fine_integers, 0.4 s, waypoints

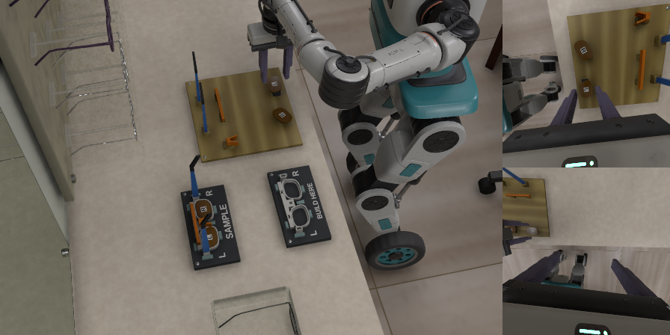R 389 -156 246, 0 0 -100, 0 -100 0, 128. L 409 111 55, 0 0 -100, 99 16 0, 46. Base. Camera 558 1235 1302, -4 -56 -83, -100 9 -1
38903,-15635,24649,-31409,10,-15,12800,40900,11052,5529,-20293,-23948,-31,4579,0,0,0

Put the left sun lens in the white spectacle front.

38908,-15559,24692,-31402,9,-11,12800,40895,10659,4766,-20128,-24151,27,4579,-24,2,0
